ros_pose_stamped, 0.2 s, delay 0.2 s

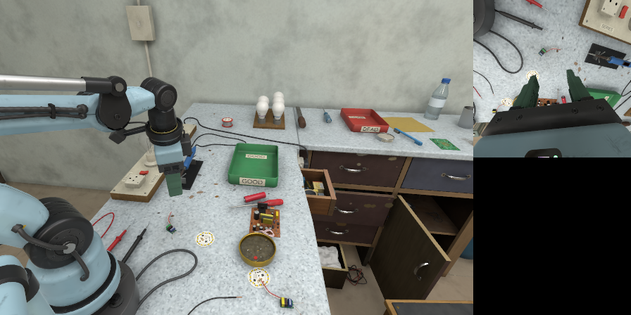R 222 90 153, 8 17 -98, 33 93 19, 56. Camera 54 -368 490, 52 68 -51, 80 -60 0
pose: {position: {x: 0.2217, y: 0.0905, z: 0.1528}, orientation: {x: 0.168, y: 0.981, z: 0.091, w: 0.023}}
gripper: {position: 0.0562}

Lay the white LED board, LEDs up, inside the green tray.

pose: {position: {x: 0.2473, y: 0.0457, z: 0.1028}, orientation: {x: 0.063, y: 0.991, z: 0.023, w: 0.116}}
gripper: {position: 0.0563}
